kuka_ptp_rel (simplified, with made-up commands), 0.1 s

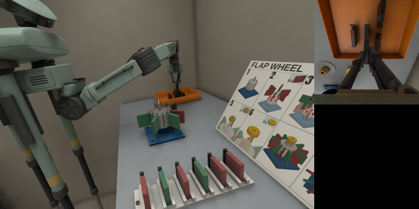R joints 16 113 -91 74 -68 95 -31, 769 232 114, 0 0 -100, 100 0 0, 11. Torso joints 618. Base. Camera 464 -685 349, 16 93 -34, 97 -22 -14

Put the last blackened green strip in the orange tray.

PTP_REL {A1 0.14, A2 -0.67, A3 -0.42, A4 0.66, A5 -0.48, A6 -0.77, A7 0.27}
GRIP(0.1)
